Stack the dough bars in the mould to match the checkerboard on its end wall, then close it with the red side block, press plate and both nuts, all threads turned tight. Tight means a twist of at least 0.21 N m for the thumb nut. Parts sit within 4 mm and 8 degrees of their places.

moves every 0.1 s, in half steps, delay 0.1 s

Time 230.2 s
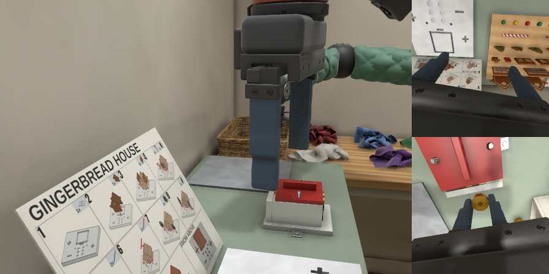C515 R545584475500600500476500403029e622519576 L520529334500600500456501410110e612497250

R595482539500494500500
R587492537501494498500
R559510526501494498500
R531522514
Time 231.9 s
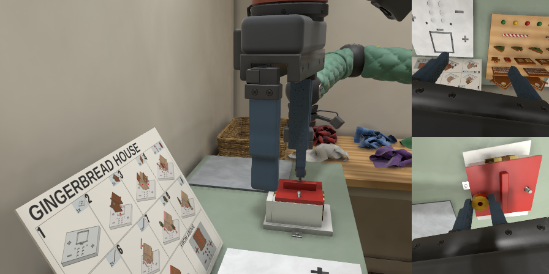C515 R563588482500600500482500402029e634522587 L520529334500600500456500410110e612497250

R504508501
R502510501
R502510501
hold
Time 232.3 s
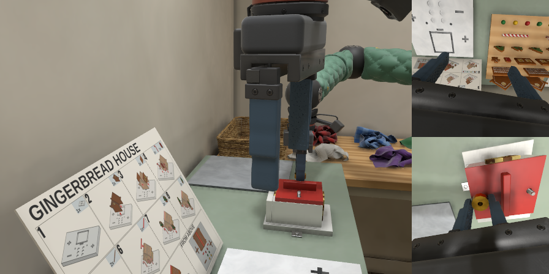C515 R563590482500600500482500402029e633523587 L520529334500600500456500410110e612497250

R502502501
hold
hold
R502502501499528502500e495502496
R502502501499558502500
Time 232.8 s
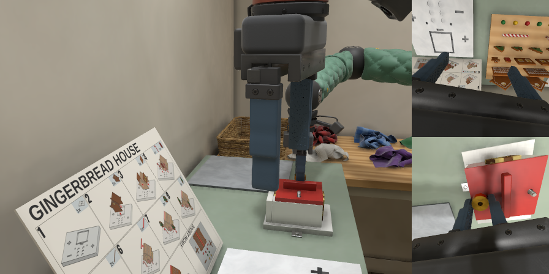C515 R563591482500600500480500402029e633523587 L520529334500600500456500410110e612497250

R502502501499584502500
R502502501498598499500e495502496
R502502501498608499500
R503502499500610500500
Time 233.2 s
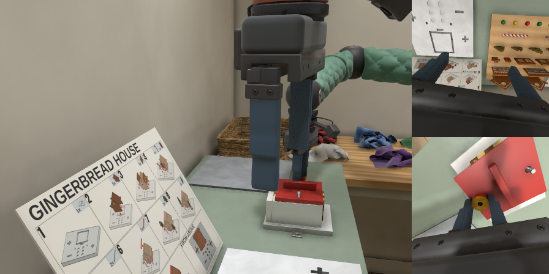C515 R563591482500600500428500431029e634522587 L520529334500600500456500410110e612497250

R503502499499612502500
R503502499499608502500e495502496
R501502498500610500500
R501502498500612500500
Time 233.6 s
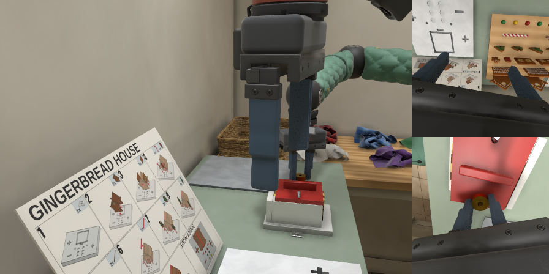C515 R563591482500600500400500501029e633522586 L520529334500600500456500410110e612497250

R500502500499608502500
R500502500499610502500e495504496
R500500500499610502500
R500500500499610502500
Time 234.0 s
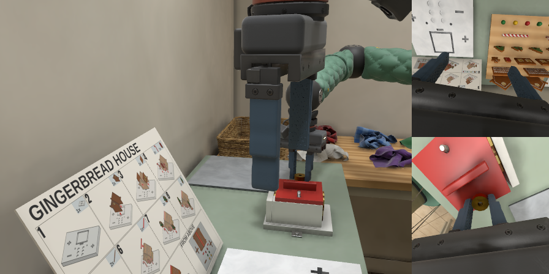C515 R563591482500600500429500570029e633522586 L520529334500600500456500410110e612498250

R500502500499612502500e495500496
R500502500499612502500
R500502500500610500500
R500502500500610500500
